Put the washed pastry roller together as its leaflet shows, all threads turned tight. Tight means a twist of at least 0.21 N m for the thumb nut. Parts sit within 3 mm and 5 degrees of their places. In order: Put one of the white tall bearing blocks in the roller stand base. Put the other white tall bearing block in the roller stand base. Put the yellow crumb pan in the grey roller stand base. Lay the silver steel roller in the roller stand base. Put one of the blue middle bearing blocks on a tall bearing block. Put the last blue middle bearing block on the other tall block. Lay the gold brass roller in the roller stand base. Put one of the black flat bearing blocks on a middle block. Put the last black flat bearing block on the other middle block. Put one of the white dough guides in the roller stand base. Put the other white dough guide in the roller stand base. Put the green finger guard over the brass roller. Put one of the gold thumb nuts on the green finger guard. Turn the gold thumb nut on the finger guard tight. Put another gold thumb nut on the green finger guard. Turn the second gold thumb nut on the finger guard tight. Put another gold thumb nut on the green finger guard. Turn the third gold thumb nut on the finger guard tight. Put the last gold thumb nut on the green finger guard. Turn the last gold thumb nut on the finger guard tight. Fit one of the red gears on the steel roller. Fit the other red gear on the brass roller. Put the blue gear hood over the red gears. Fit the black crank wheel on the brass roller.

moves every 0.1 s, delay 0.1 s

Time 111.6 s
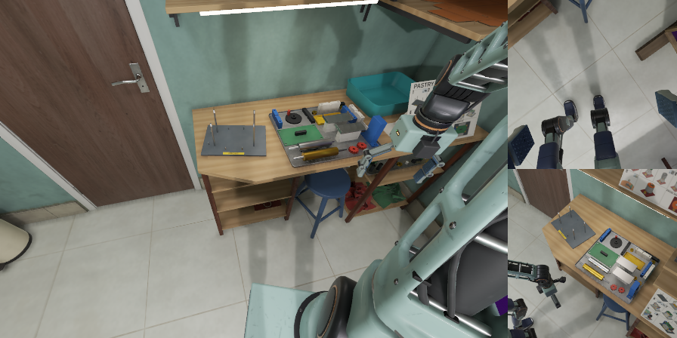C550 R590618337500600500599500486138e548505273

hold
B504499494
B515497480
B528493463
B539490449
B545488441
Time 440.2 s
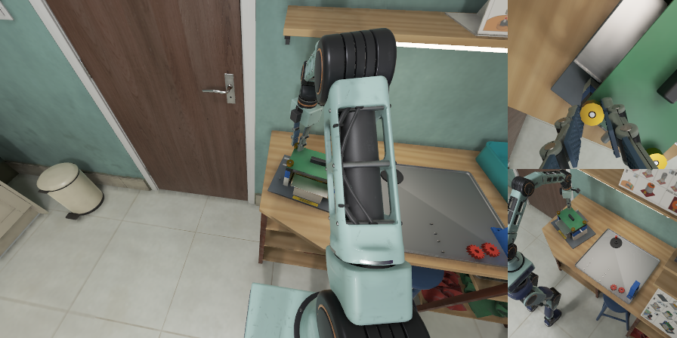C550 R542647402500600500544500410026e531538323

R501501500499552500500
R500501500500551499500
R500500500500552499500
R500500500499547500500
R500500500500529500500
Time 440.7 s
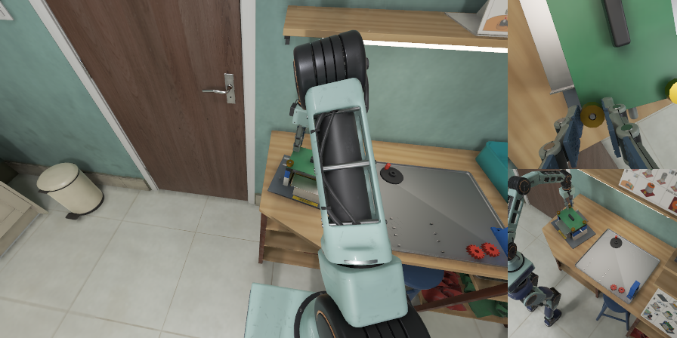C550 R542648402500600500451500413027e524540324

R500500500500511500500
hold
hold
R500500500500510500500
R500500500500520499500
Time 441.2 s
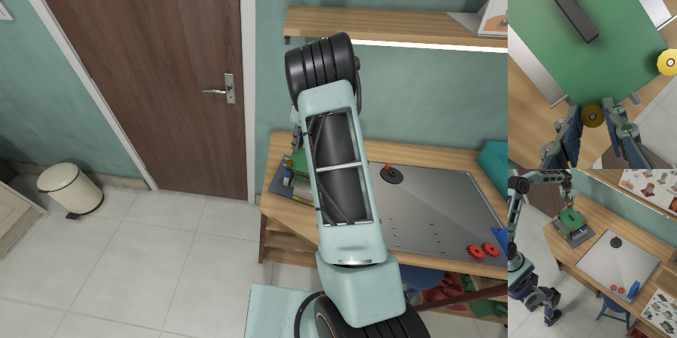C550 R542648402500600500430500429026e522541324

R501500500500524499500
R501500500500522500500
R501500500500513500500
R500500501500506500500
hold
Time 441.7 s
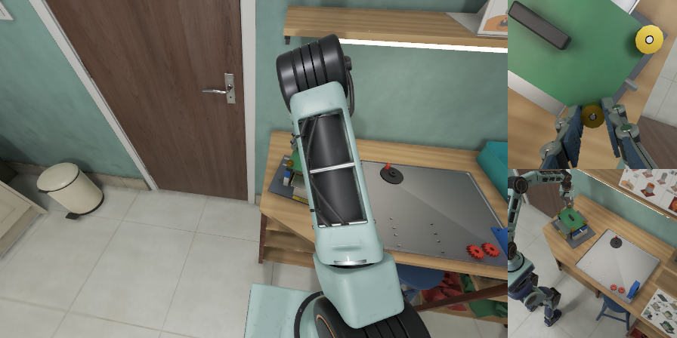C550 R542648401500600500410500457025e519542324

hold
R501500501500501500510
hold
hold
hold
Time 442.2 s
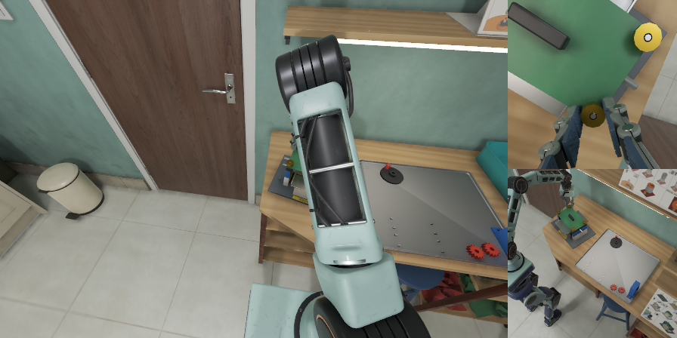C550 R542648402500600500409500458032e519542324

R499499499
R499496499
R500491497500499500500
R502484493501497500500
R505480484502493499517
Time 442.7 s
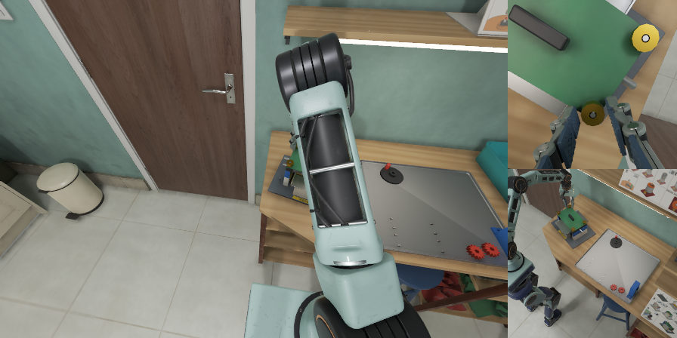C550 R542646401500600500409500458036e519541323

R510478472504488498500
R517481462505484497500
R525486455505481496500
R532492454505479495500
R538497454505478495500
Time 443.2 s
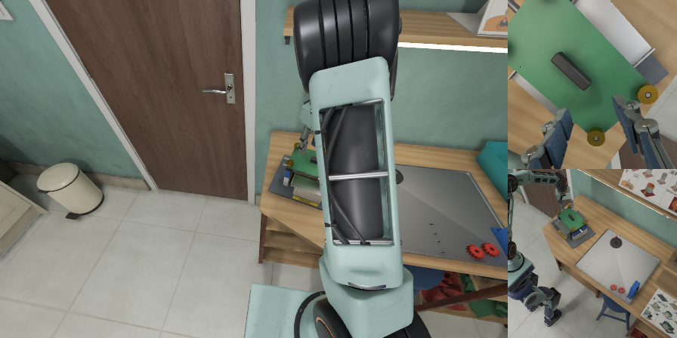C550 R550636385504600509422508438053e521522307

R540501456504478494500
R542503458504479493500
R543505460504479493500
R545506461504479493500
R545507463504479492500
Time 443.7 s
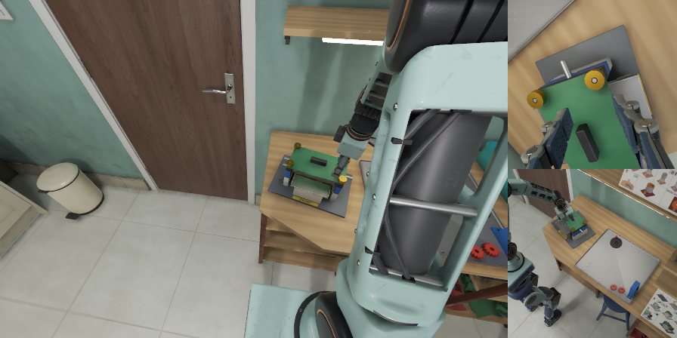C550 R572636361509597521455523413053e535509288

R542508466504481492500
R539508469503482492500
R535507474502485492500
R532507476502486493500
R530507477502487494500
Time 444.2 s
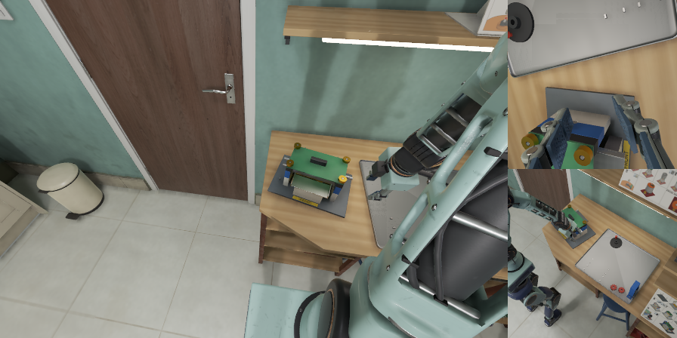C550 R594640343513594532491533406053e549506278

R528507479502488494500
R527507481502489493500
R527507481502489493500
R527507480501488494500
R528507480501488493500
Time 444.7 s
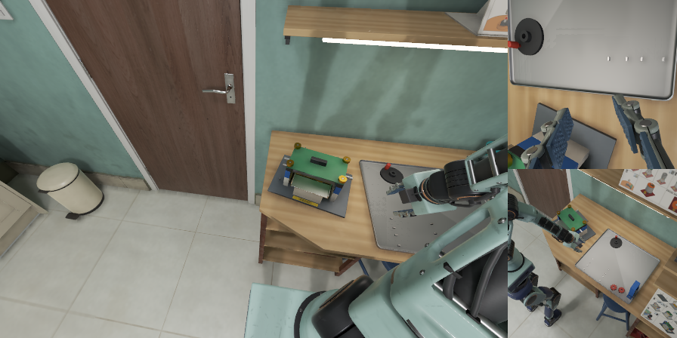C550 R610644332516591539517537408053e565508268

R529508481502489493500
R531508479502489493500
R536509477502486491500
R542511474503484488500
R547513471503483487500
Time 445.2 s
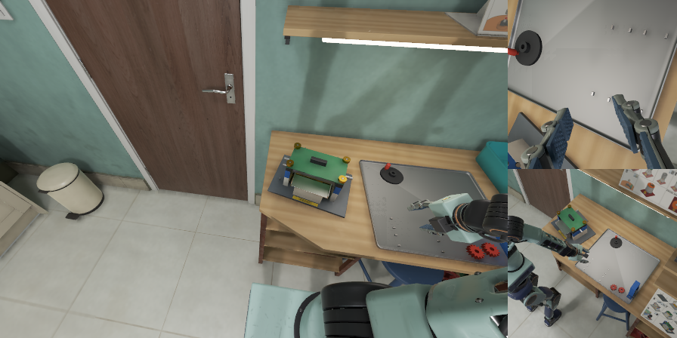C550 R627649320519587546543535416053e584515250

R549513470503482486500
R549515471503482485500
R551517470502483485500
R551519471502484485500
R549519475502484484500
